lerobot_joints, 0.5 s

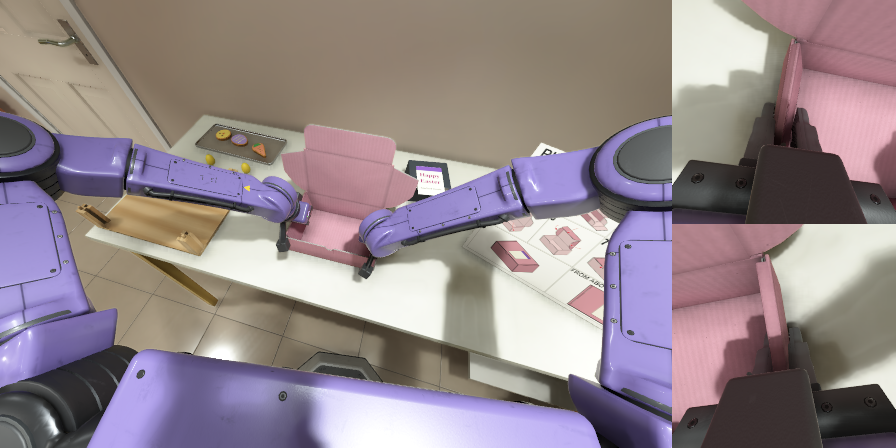R joints 116 12 44 114 -97 -63 136, 481 -65 23, 48 -7 -88, -14 -99 1, 13. L joints 117 40 42 118 -102 -53 95, 511 158 41, 44 -7 -89, -14 -99 1, 22. Torso joints 715. Base. Head 7 56. Camera 118 9 618, 55 7 -83, 12 -99 0
{"right_j1.pos": 116.1, "right_j2.pos": 12.4, "right_j3.pos": 44.0, "right_j4.pos": 114.4, "right_j5.pos": -97.1, "right_j6.pos": -63.2, "right_j7.pos": 135.7, "right_grip.pos": 14, "left_j1.pos": 117.0, "left_j2.pos": 39.9, "left_j3.pos": 42.2, "left_j4.pos": 118.4, "left_j5.pos": -102.4, "left_j6.pos": -53.0, "left_j7.pos": 95.2, "left_grip.pos": 23, "t1.pos": 714.8, "forward.pos": 0.0, "left.pos": 0.0, "turn_left.pos": 0.0, "pan.pos": 7.2, "tilt.pos": 56.4}

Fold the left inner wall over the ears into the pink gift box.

{"right_j1.pos": 115.4, "right_j2.pos": 11.6, "right_j3.pos": 43.8, "right_j4.pos": 113.8, "right_j5.pos": -98.6, "right_j6.pos": -63.3, "right_j7.pos": 136.8, "right_grip.pos": 7, "left_j1.pos": 115.7, "left_j2.pos": 36.7, "left_j3.pos": 40.5, "left_j4.pos": 118.6, "left_j5.pos": -109.6, "left_j6.pos": -58.6, "left_j7.pos": 103.3, "left_grip.pos": 8, "t1.pos": 714.0, "forward.pos": 0.0, "left.pos": 0.0, "turn_left.pos": 0.0, "pan.pos": 7.2, "tilt.pos": 56.4}
